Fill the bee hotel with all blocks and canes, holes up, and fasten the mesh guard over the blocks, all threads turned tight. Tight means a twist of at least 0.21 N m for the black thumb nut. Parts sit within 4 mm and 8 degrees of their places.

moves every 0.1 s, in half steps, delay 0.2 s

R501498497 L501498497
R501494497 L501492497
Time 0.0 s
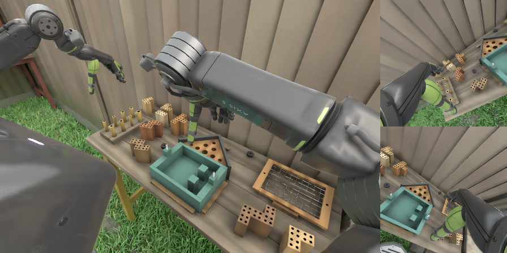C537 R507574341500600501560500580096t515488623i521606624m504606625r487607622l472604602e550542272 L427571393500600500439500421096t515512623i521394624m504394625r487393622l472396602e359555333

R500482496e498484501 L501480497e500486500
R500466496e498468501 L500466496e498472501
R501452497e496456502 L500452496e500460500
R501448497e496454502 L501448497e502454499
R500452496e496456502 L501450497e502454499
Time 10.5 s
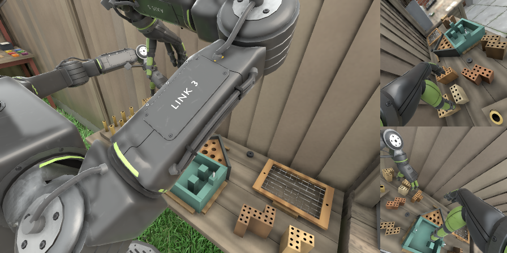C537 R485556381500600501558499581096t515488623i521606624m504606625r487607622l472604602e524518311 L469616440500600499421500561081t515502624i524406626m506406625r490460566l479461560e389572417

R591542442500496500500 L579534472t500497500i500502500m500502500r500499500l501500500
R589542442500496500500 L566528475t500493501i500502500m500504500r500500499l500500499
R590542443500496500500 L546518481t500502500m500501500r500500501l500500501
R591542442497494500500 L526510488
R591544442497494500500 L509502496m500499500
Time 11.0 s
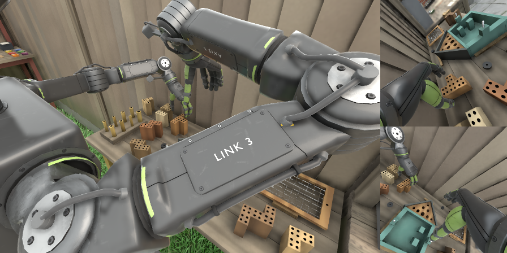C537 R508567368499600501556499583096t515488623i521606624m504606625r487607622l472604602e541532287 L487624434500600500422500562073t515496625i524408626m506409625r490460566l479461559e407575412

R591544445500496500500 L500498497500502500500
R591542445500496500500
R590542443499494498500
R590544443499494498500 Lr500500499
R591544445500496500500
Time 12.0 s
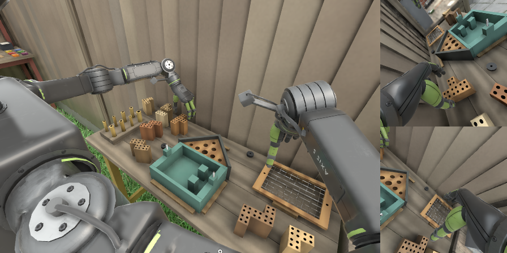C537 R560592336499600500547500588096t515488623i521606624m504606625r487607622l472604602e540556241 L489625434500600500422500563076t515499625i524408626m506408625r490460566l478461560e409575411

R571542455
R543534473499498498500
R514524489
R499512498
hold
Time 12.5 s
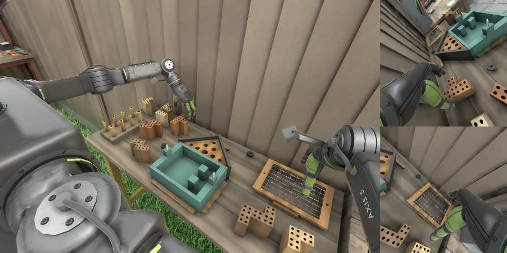C537 R576603327500600500545500589096t515488623i521606624m504606625r487607622l472604602e537559235 L489625434500600500422500563076t515499625i524408626m506408625r490460566l478461560e409575411

hold
R497496500
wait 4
R496496501 L496498501
R493494500 L494498502
Le503492500
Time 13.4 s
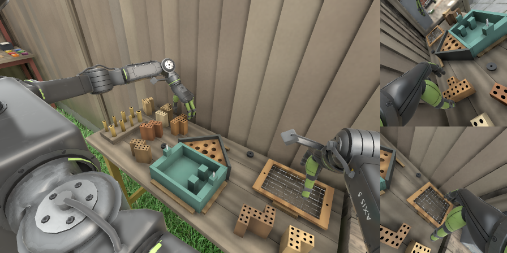C537 R576604327500600500545500589096t515488623i521606624m504606625r487607622l472604602e537559235 L489625434500600500422500563076t515499625i524408626m506408625r490460566l478461560e409575411

hold
hold
L496500498
L494506495t500497500i500504500m500505500
L489524486
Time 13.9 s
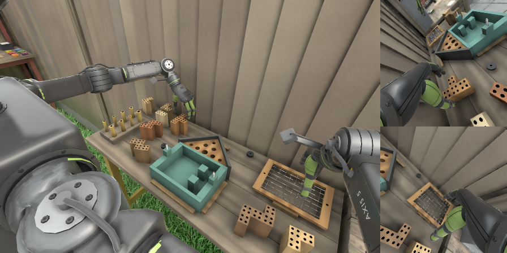C537 R575603327500600500545500589096t515488623i521606624m504606625r487607622l472604602e537559235 L488625434500600500422500563076t515499625i524408626m506408625r490460566l478461560e409574411

L487538482i500504500m500505500
L490536490t500497500i500504500m500505500
L495526496i500504500m500505500
L498512497t500497500i500504500m500505500
L498502497t500497500i500504500m500505500
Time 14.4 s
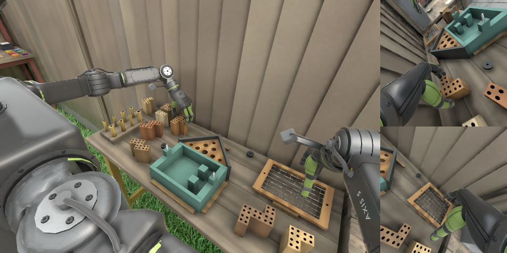C537 R575603327500600500545500589096t515488623i521606624m504606625r487607622l472604602e537559235 L487633432500600500422500563065t515495625i524414626m506415625r490460566l478461560e406579411

Lt500497500i500504500m500499500
Lt500497500i500505500m500498500
Lt500497500i500505500
Lt500497500i500500499
L497498500t500495499i500503499m500504499l500500499
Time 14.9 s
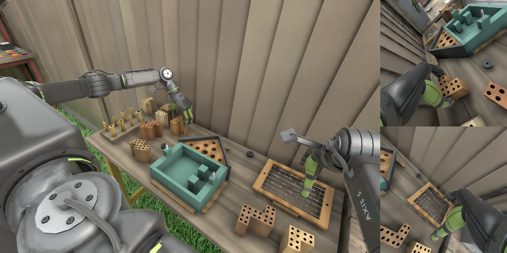C537 R575603327500600500545500589096t515488623i521606624m504606625r487607622l472604602e537559235 L487634432500600500422500563059t515491625i524419626m506416625r490460566l478461560e406580411

L497494500t501484498i499508499m500509498r500500498l500500498
L499484498500502500500t502474496i499515498m500514497r500500497l501500497
L498466494500508500500t502473495i499516498
L500442483502522499500t502471494i498518497m500515497r500500497l501499497
L503426463500540500500r500500497
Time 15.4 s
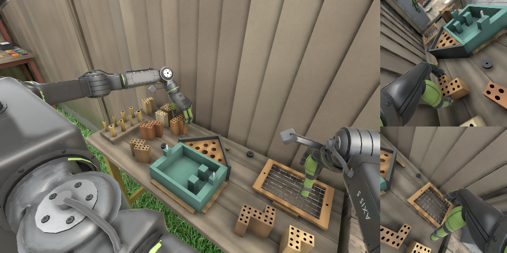C537 R575603327500600500545500589096t515488623i521606624m504606625r487607622l472604602e537559235 L487632432500600500423500564054t515489624i524420625m506420625r490460564l479461558e406578411

L507420432500562500500l500500498
L512428409500576500500t502470494r500500497l500500498e559460479
L514442395500582500500e567464473
L512456392498584501500m499513497r500499497l500499498e570470463
L512464389498586501500
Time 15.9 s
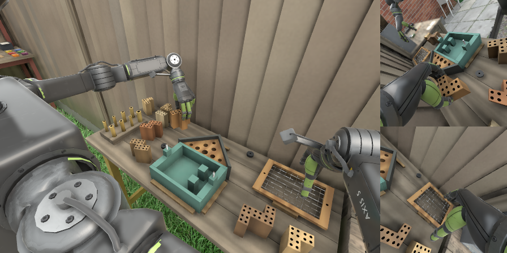C537 R575603327500600500545500589096t515488623i521606624m504606625r487607622l472604602e537559235 L489613415500600500465500594053t515489624i523421625m507420625r490460560l479460554e418569408

L514468388500584500500l500499498e570474450
L514476382500580500500r499499498e566464448
Re501500504 L511490387498572501500e564464445
L507522415498554501500e550486453
L505546449500532500500r500498499
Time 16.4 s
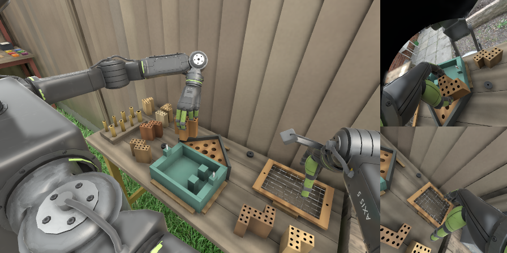C537 R575603327500600500545500589096t515488623i521606624m504606625r487607622l472604602e537559235 L494606381500600500548500588053t515489624i523421625m506420625r490458556l478459552e436560396

L499542478500514500500
L496524495
L496510501
hold
L496496498
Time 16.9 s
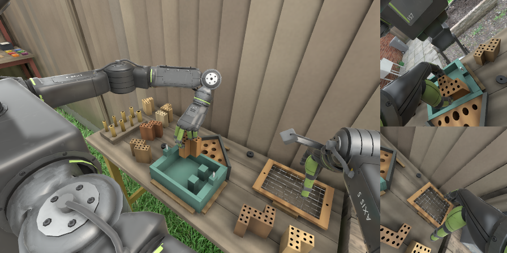C537 R575603327500600500545500589096t515488623i521606624m504606625r487607622l472604602e537559235 L495615375499600500561500579053t515489624i523421625m506420625r490457556l478459551e439564391

hold
hold
hold
L494498499503500500500
L494502495
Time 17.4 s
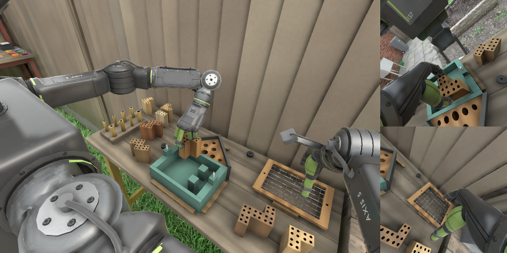C537 R575603327500600500545500589096t515488623i521606624m504606625r487607622l472604602e537559235 L495615374499600500561500580053t515489624i523421625m506420625r490457556l478459551e439564391

L494512495
L496524498502500499500
L497534502t501470495i499517498
L497540502
L495538504
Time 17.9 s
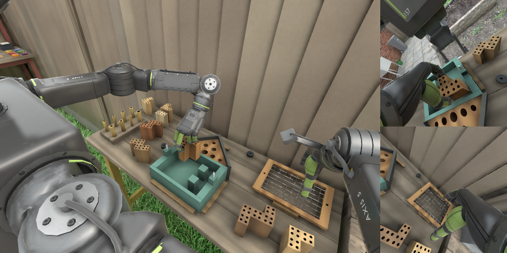C537 R575603327500600500545500589096t515488623i521606624m504606625r487607622l472604602e537559235 L494620374499600502561499579053t515489624i523421625m506420625r490457556l478459551e439566391

L495534504
L497530502
L497524502
L496510501
hold
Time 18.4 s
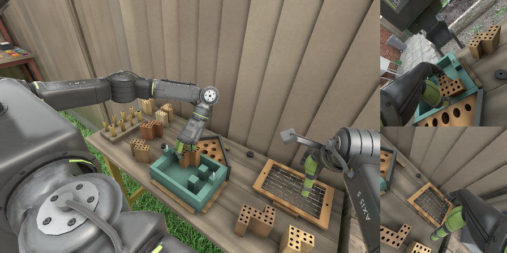C537 R575603327500600500545500589096t515488623i521606624m504606625r487607622l472604602e537559235 L494630375499600502561499579053t514489625i524421626m506420625r490457556l478459551e440572390

hold
L497500500t502477497i499513498m500510498
Lt500492500i500504500m500504500
L497496500t500501500i500499500m500499500e504492495
L497492500t500503500i500497500m500497500
